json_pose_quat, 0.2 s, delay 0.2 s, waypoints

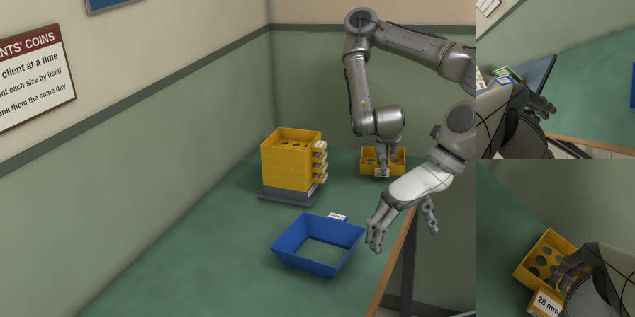R 313 -373 46, -1 0 -100, -47 -88 0, 53, tips 13 16 134, 26 85 136, 7 85 135, -11 43 71. L 581 215 240, 0 0 -100, -100 0 0, 104, tips 9 10 133, 25 -112 135, 6 -113 135, -11 -113 131. Base. Camera 1003 924 807, -16 -89 -44, -97 22 -10
{"right": {"position": [0.313, -0.373, 0.046], "rotation": [0.002, -0.970, 0.244, 0.003], "gripper": 0.053, "thumb": [0.013, 0.016, 0.134], "index": [0.026, 0.085, 0.136], "middle": [0.007, 0.085, 0.135], "ring": [-0.011, 0.043, 0.071]}, "left": {"position": [0.581, 0.215, 0.240], "rotation": [0.000, 0.707, -0.707, -0.001], "gripper": 0.104, "thumb": [0.009, 0.010, 0.133], "index": [0.025, -0.112, 0.135], "middle": [0.006, -0.113, 0.135], "ring": [-0.011, -0.113, 0.131]}, "base": [0.000, 0.000, 0.000]}

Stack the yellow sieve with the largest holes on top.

{"right": {"position": [0.313, -0.373, 0.033], "rotation": [0.000, -0.971, 0.237, 0.002], "middle": [0.007, 0.084, 0.135]}, "left": {"position": [0.580, 0.215, 0.240], "rotation": [0.000, 0.707, -0.707, 0.000]}, "base": [0.000, 0.000, -0.001]}
